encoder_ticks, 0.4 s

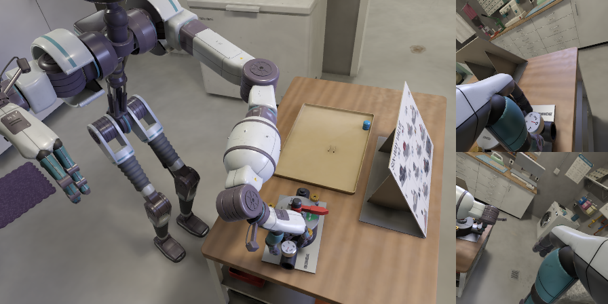R joints 104 94 -43 126 -88 88 -146, 496 -455 1293, 0 0 -100, 100 0 0, 119, tips 21 -14 152, 30 130 154, 6 130 155. L joints 102 0 -89 64 46 -103 117, 836 -128 900, 0 0 -100, -59 -81 0, 30, tips 22 -23 154, 22 -93 155, 9 -54 93. Torso joints 464. Base. Camera 1124 -569 1795, -52 49 -69, 76 64 -12
3228,3119,1562,3486,1047,3045,382,119,21,-14,152,30,130,154,6,130,155,3213,2045,1030,2778,2571,876,3375,30,22,-23,154,22,-93,155,9,-54,93,464,0,0,2048

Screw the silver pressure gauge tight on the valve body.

3228,3120,1561,3486,1047,3044,382,119,21,-14,152,30,130,154,6,130,155,3214,2050,1028,2788,2568,885,3362,21,22,-29,154,23,-86,155,9,-54,93,464,0,0,2048
